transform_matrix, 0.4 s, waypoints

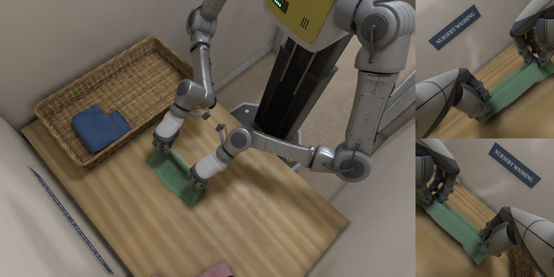R 594 -6 54, 23 6 -97, 94 26 24, 2, tips 17 39 135, 27 56 136, 7 57 137, -11 51 132. L 573 154 54, 25 0 -97, -97 1 -25, 2, tips 17 -41 135, 25 -60 136, 6 -57 136, -11 -52 132. Base. Camera 809 440 1089, -31 -34 -89, -80 60 6
right matrix: -0.265 0.936 0.232 0.594 0.964 0.258 0.062 -0.006 -0.002 0.240 -0.971 0.054; gripper: 0.002; thumb: 0.017 0.039 0.135; index: 0.027 0.056 0.136; middle: 0.007 0.057 0.137; ring: -0.011 0.051 0.132
left matrix: -0.012 -0.969 0.245 0.573 -1.000 0.012 -0.004 0.154 0.001 -0.245 -0.969 0.054; gripper: 0.002; thumb: 0.017 -0.041 0.135; index: 0.025 -0.060 0.136; middle: 0.006 -0.057 0.136; ring: -0.011 -0.052 0.132
base: 0.000 0.000 0.000

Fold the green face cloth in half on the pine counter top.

right matrix: -0.266 0.936 0.232 0.576 0.964 0.258 0.062 -0.009 -0.002 0.240 -0.971 0.039; gripper: 0.000; thumb: 0.019 0.061 0.127; index: 0.022 0.041 0.130; middle: 0.006 0.048 0.133; ring: -0.011 0.052 0.132
left matrix: -0.012 -0.970 0.244 0.555 -1.000 0.011 -0.005 0.151 0.003 -0.244 -0.970 0.039; gripper: 0.000; thumb: 0.018 -0.058 0.128; index: 0.023 -0.047 0.131; middle: 0.006 -0.051 0.133; ring: -0.011 -0.052 0.131
